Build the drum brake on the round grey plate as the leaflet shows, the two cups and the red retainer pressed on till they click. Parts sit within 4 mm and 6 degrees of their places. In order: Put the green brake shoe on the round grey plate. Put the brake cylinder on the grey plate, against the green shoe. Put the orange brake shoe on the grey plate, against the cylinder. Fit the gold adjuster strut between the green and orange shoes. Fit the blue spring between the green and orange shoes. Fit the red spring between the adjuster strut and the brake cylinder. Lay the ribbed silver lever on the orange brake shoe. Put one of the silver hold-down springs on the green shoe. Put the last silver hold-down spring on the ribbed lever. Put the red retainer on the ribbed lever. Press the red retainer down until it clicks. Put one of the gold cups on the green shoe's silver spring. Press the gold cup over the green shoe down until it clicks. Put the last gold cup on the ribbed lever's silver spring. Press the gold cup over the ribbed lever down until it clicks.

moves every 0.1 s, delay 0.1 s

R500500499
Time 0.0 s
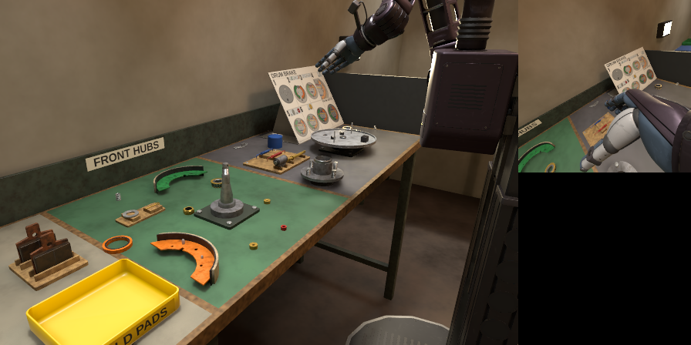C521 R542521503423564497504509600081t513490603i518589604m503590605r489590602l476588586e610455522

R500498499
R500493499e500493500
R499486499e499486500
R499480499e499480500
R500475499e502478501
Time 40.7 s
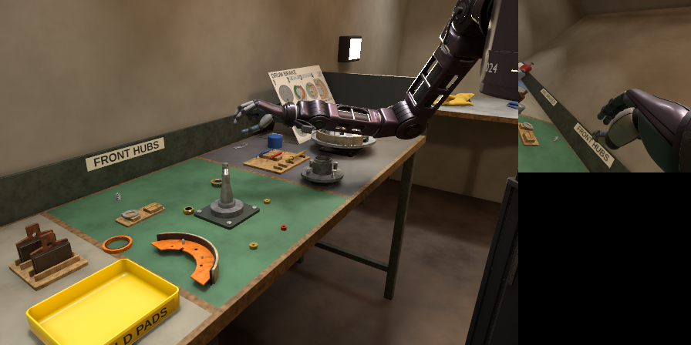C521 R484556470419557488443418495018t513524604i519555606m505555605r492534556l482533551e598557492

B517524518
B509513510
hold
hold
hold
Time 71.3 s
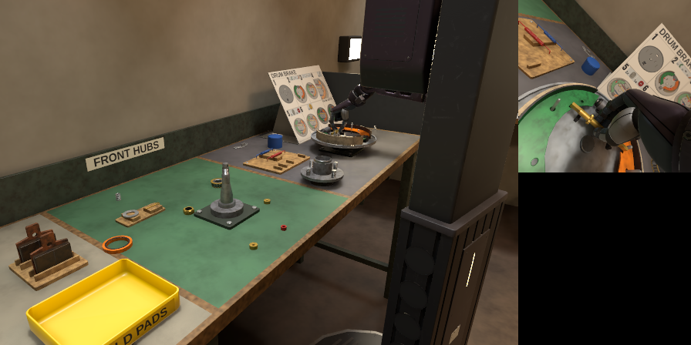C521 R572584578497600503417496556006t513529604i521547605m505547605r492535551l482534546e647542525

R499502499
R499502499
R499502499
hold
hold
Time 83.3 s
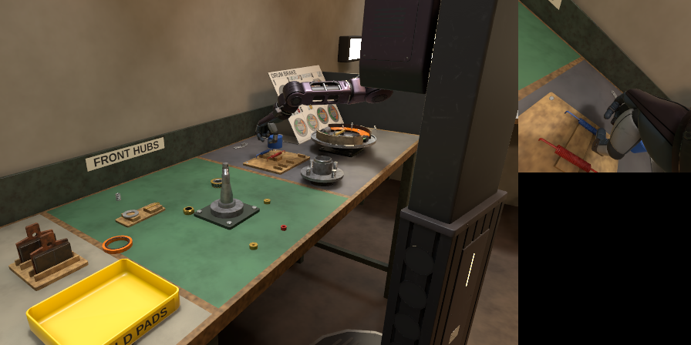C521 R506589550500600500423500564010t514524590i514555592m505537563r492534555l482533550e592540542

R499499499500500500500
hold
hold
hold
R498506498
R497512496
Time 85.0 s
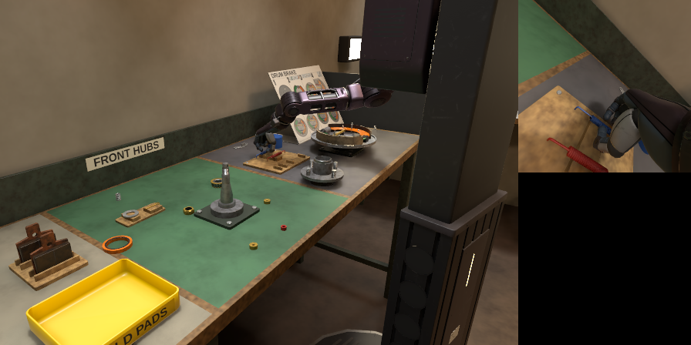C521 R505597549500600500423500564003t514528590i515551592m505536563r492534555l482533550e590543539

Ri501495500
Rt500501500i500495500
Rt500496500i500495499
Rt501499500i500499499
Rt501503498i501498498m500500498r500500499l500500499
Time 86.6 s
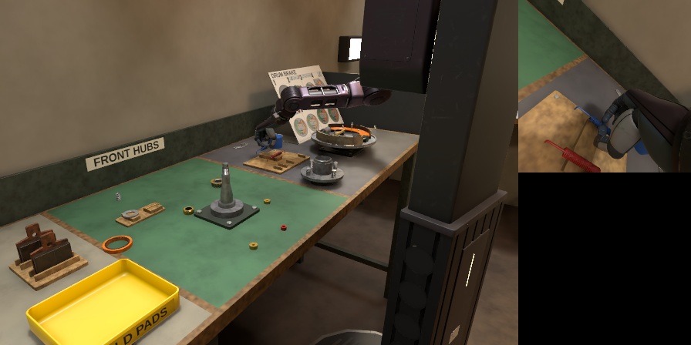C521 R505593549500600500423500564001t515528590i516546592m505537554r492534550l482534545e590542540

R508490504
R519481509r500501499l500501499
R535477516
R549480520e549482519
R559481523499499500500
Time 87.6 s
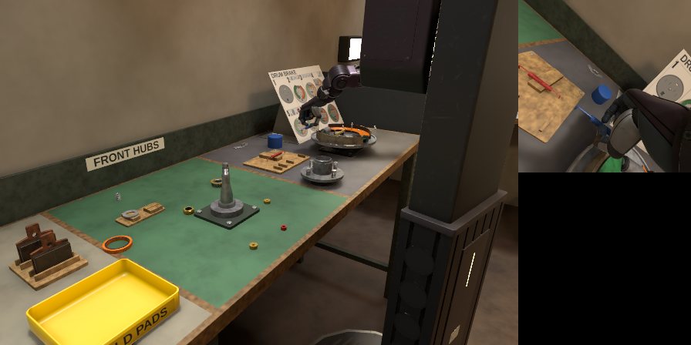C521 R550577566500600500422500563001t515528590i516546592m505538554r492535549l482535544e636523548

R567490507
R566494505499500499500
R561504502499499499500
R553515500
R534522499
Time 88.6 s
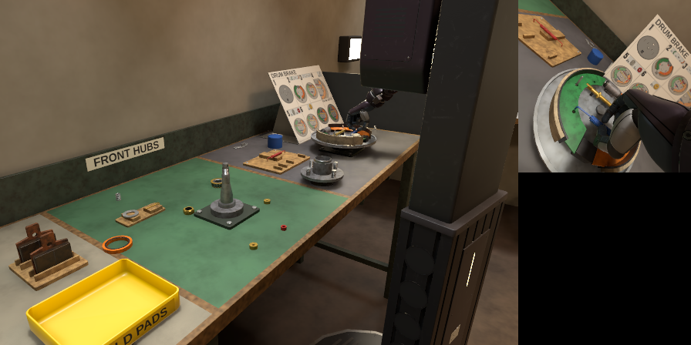C521 R587583568501600499421501562001t515528590i516546592m505538554r492535549l482535544e659503539

hold
hold
hold
R499500500501500496500
R499501501502499494500
R498502501502499495500
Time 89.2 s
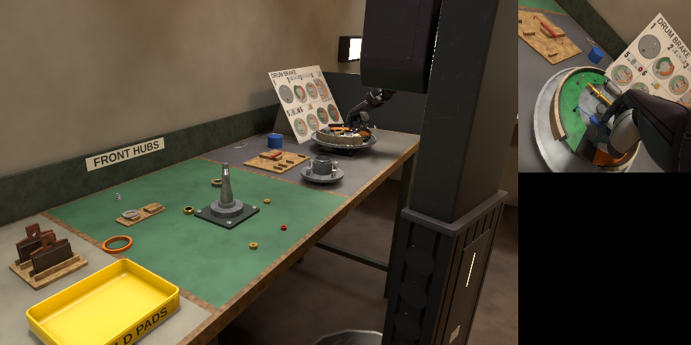C521 R587583568505600500421504562001t515528590i516546592m505538554r492535549l482535544e658504540

R499502500
R499503500
R500503499
hold
hold
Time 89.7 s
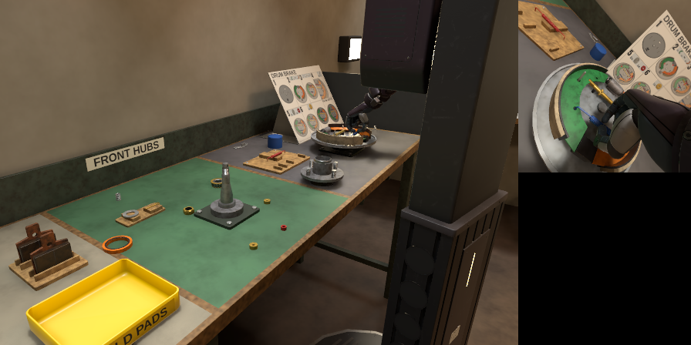C521 R587585568507600501421505561001t515528590i516546592m505538554r492535549l482535544e658505540

R499500499
R499501499
R499502499498500501500
R500502500496500502500
R500502500497500502500
R500503500
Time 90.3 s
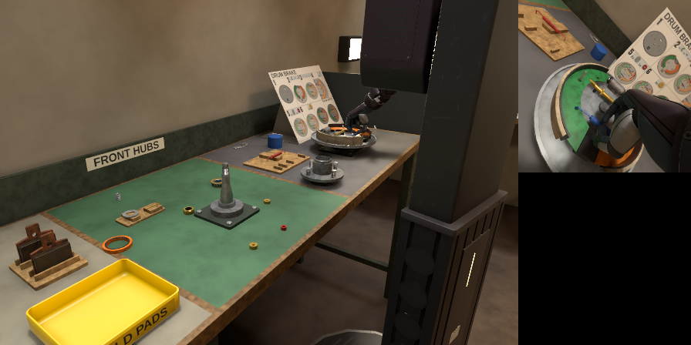C521 R587586569505600498421505561001t515528590i516546592m505538554r492535549l482535544e658505540

R499504499500500501500
R499504499
R499503499
hold
hold
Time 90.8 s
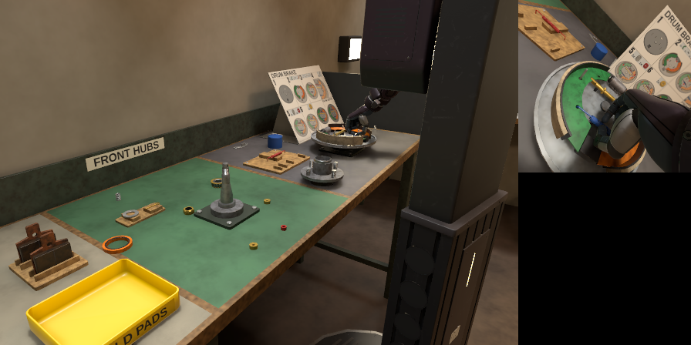C521 R587587568504600498421505561001t515528590i516546591m505538554r492535549l482535544e658506540

Rt500502499i501497499
Rt500499500i500499500
Rt500498500i500502500
Rt500496500i499505500
Ri499507500m500500501r500500501l500500501
Rt500499500m500499504r500499504l500498502
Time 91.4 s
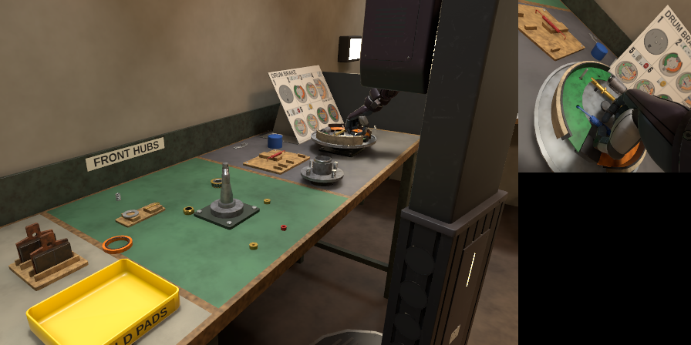C521 R587588568504600498421505561004t515526590i516548591m505538554r492535549l482535544e658506540

Rm500499506l501498503
Rt500501500m500499506l500499502
Ri500501500m500500504r499500503l500500502
Rr500500502
Rm500500501r500500502
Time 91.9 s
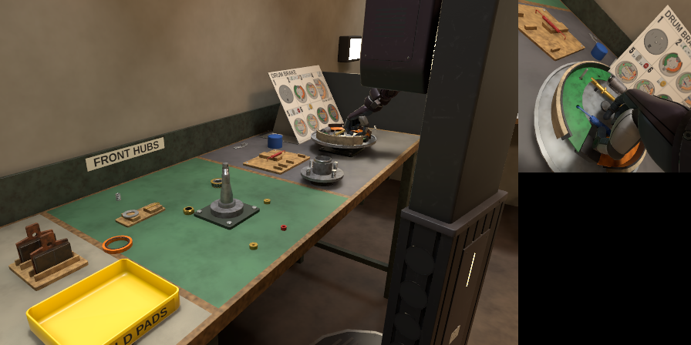C521 R587588568504600498421505561007t515525590i515554592m505536561r492534554l482533548e658506540

Rm500500501l500500501
Rr500500501l500500501
R500498500t500498500i500502500l500500501
R500490499l500500501
R498481499501500501500l500500501
R493473496507500504500
R486471492514501509500l501500501
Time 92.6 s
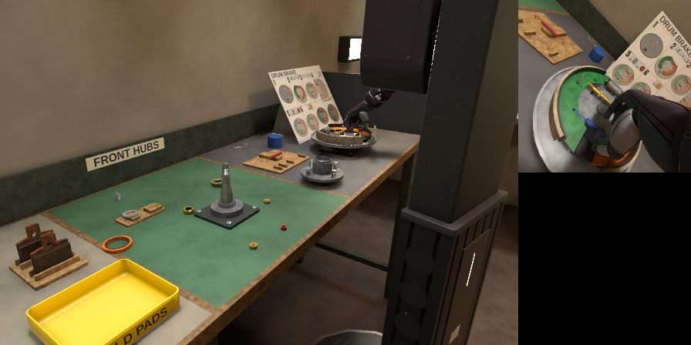C521 R586581568502600501421501561010t514523590i515556592m505536562r492534555l482533549e659502539

R479477488519501513500
R473486486522500517500
R465491484522499520500
R453495481519499524500e486544499
R443498479514498524500e476555499
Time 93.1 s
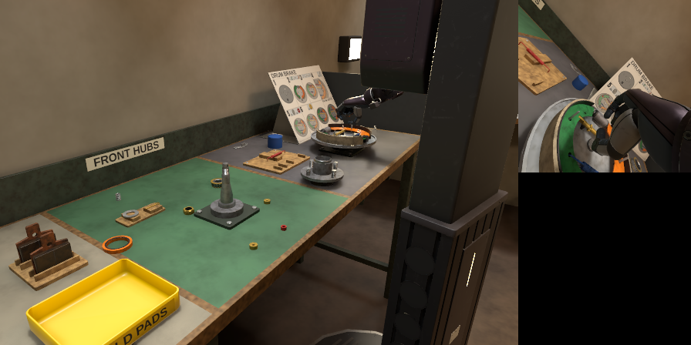C521 R573573563476592532426462556010t515523590i515556592m505536562r492534555l482533550e659506538

R438501478504498518500
R436504478496498510500
R436507479491497505500
R436509480487498499500
R438511482482499486500e434519518
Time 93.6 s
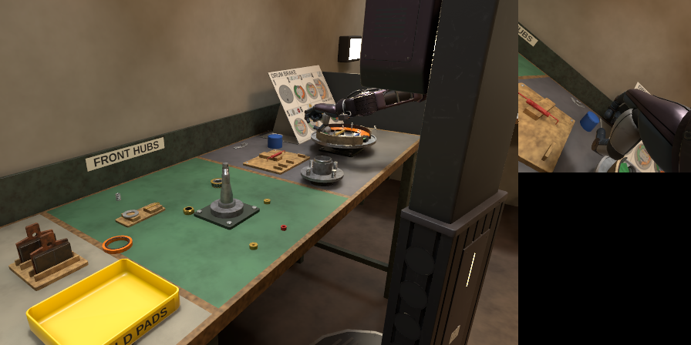C521 R541575552455584530435446554010t515523590i515556592m505536562r492534555l482533550e643533538

R441513483479499475500e421505525
R450517486481499470500e420497520
R464520488486500472500e433497509
R479522491491500480500e455500501
R491519495496500490500
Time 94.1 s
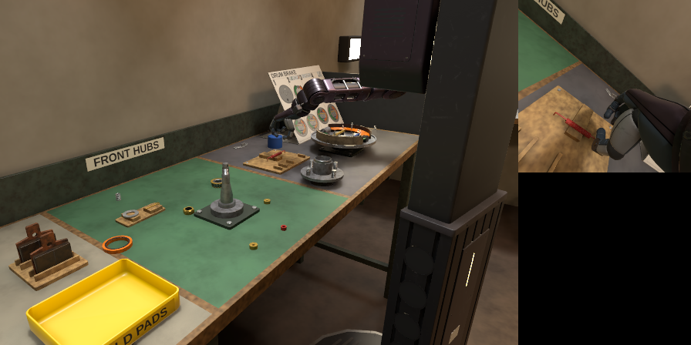C521 R517585545494600503423494564010t515523590i515556592m505536562r492534555l482533550e606538546

R497512498498500496500
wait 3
R500500499
hold
R500500499
hold
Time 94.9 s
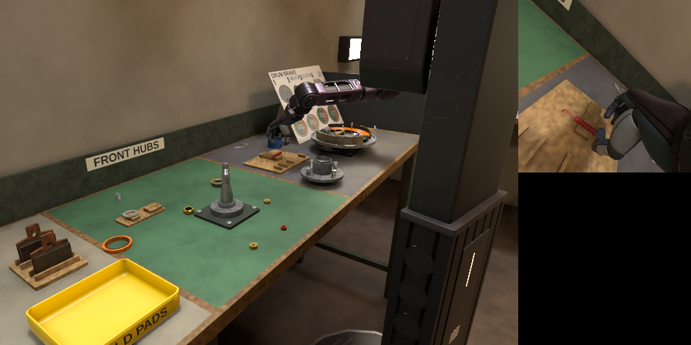C521 R516589544500600500423500564010t515523590i515556592m505536562r492534555l482533550e600538545

hold
R498506496
R496512494501500500500
R496514494
R498512496
R499511498
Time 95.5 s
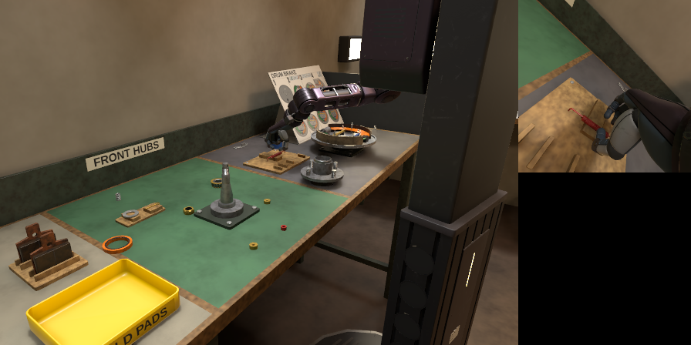C521 R514594542500600500423500564010t515523590i515556592m505536562r492534555l482533550e598541542

R500511499
hold
R499502499
hold
Rt500505500i500495500
hold
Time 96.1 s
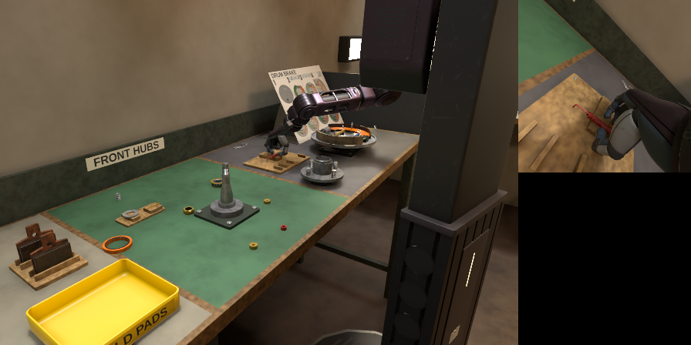C521 R514597542500600500423500564010t515523590i515555592m505536562r492534555l482533550e598542541

Ri500495500
Ri501495500
Ri501495500
Rt500496500i501495500
Ri501495500
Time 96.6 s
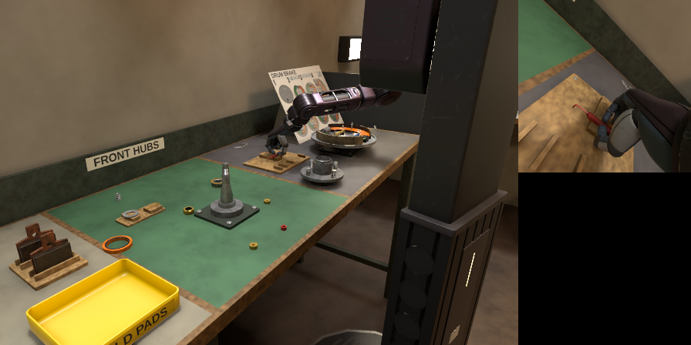C521 R514597542500600500423500564001t515528590i516547592m505536562r492534555l482533550e598542541

Rt500500499i500499499
Rt500505499i500498498m500500499r500500499l500500499
Rt500504500i500498499m500500501r500500501l500500501
Rt500501500i500499500
R500500499t501503498i501496498m500500499r500500499l500500499
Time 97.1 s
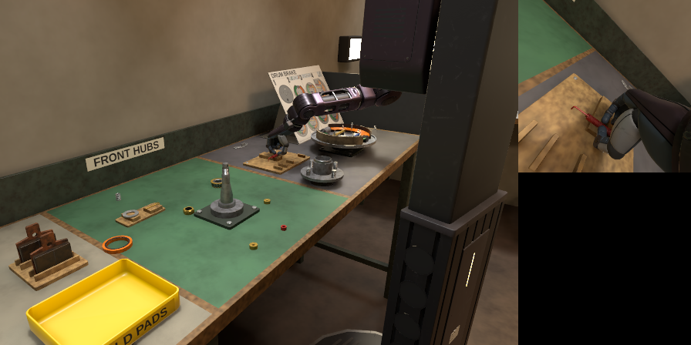C521 R514597542500600500423500564001t514527591i516545592m505536562r492534555l482533550e598542541

R500498499i501495497m500500497r500500497
R500494499t501505498i501494497
R500490499t500505498m500500497r500500498l501500498
R500489499i500495498m500500497r500500498
R499492499r500500498l500500498
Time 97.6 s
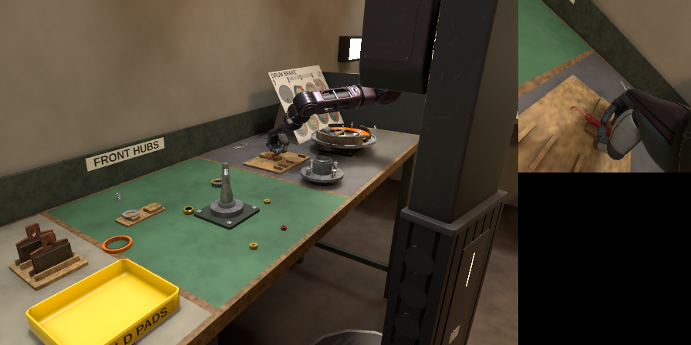C521 R515594542500600500423500564001t515526591i516544592m505536559r492534553l483533548e599541542

R499496499m500500497r500500498l500500498
hold
Ri501495497m500500498r500500498l500500498
hold
R501499500
R508494507m500501499r499501499l500501499
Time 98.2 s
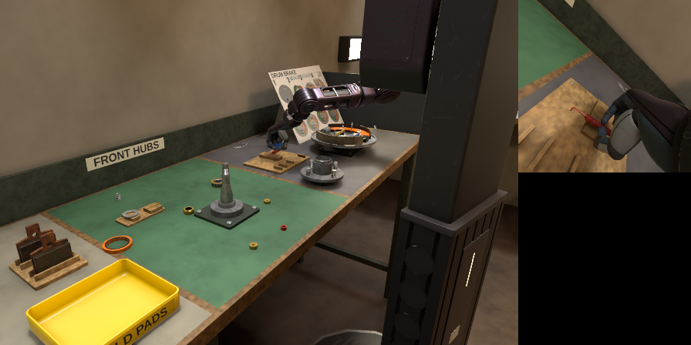C521 R514593542500600500423500564001t514526591i516544592m506536555r492534550l482533545e598541542

R518488517e520487512
R529482528499500501500e532480517
R537479535e541475517
R543478538499500501500e547472514
R546477537500500501500e549469510
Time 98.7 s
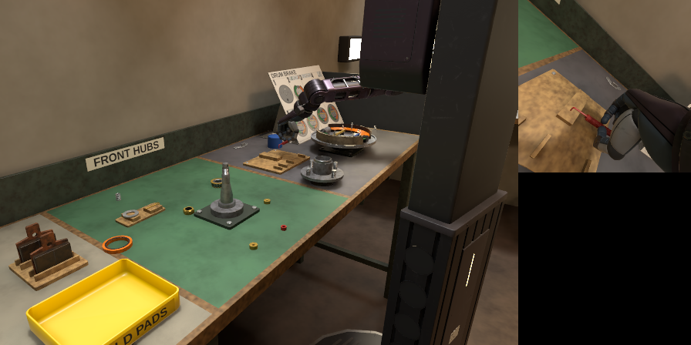C521 R527585555499600499423500564002t514526591i516544592m506537554r491535549l482534544e615531550

R548477537500500501500e550468506
R549478535499500501500e548467502
R552481534e548467497
R553486532e544468493
R550499528500500501500e535475491
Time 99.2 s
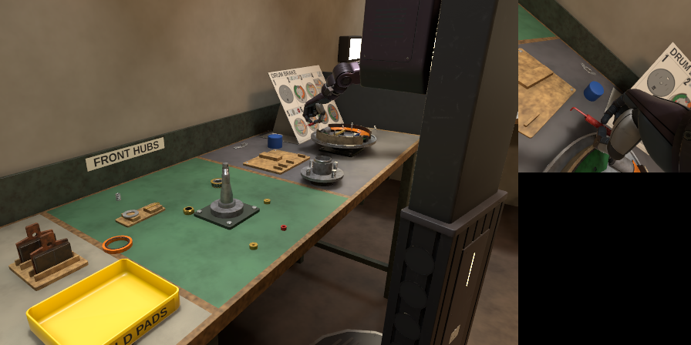C521 R553575574497600498423499564002t514526591i516544592m506537554r491535549l482534544e640514550

R542512522
R527521513
R512521505499501500500
R502515500
R499507499
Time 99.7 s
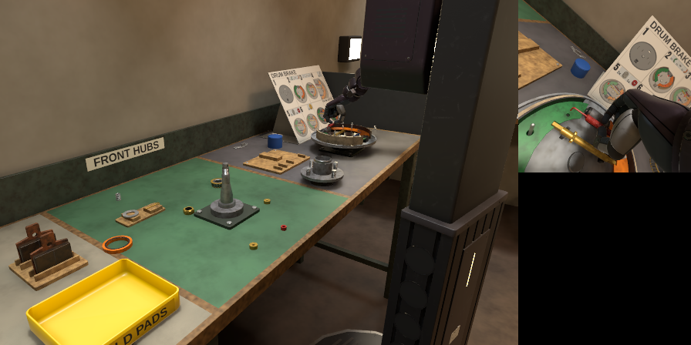C521 R568582582496600498423498564002t514526591i516544592m506537554r491535549l482534544e646512547

R499502499
hold
hold
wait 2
R499500499503500499500
R498501500506500498500
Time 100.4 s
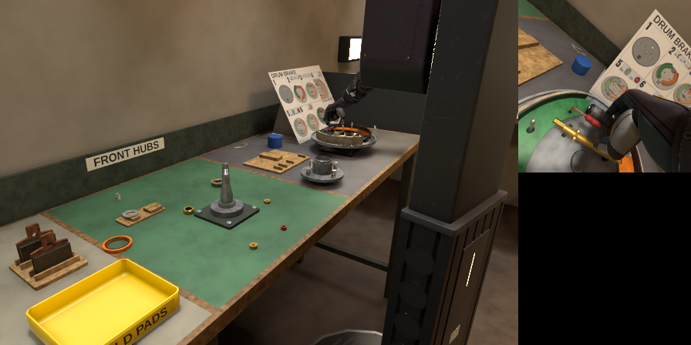C521 R568583582496600498424498565002t514526591i516544592m506537554r491535549l482534544e646513547

R498502500505500498500
R499502499
R500503499
R500504499
hold
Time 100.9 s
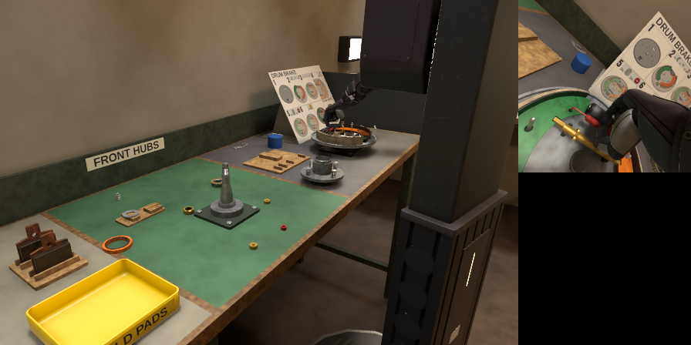C521 R568584582498600503424496564002t514526591i516544592m506537554r491535549l482534544e645514547

hold
hold
R499500499499500501500
R499501499498500502500
R500501500497500503500
